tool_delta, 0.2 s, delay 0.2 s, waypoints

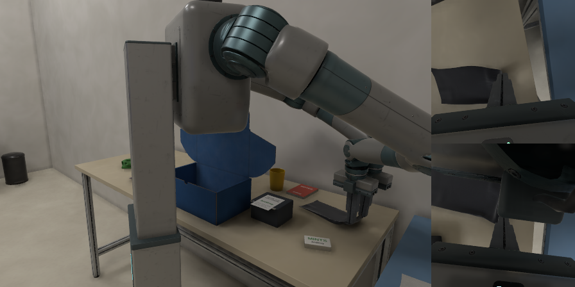R 476 482 915, 7 99 10, 62 4 -78, 2. L 546 486 970, -4 100 4, 62 6 -78, 2. Base. Camera 528, 0 23 97, 100 0 0

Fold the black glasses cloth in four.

R501495490500498500501 L501496485498498500499 B500500500
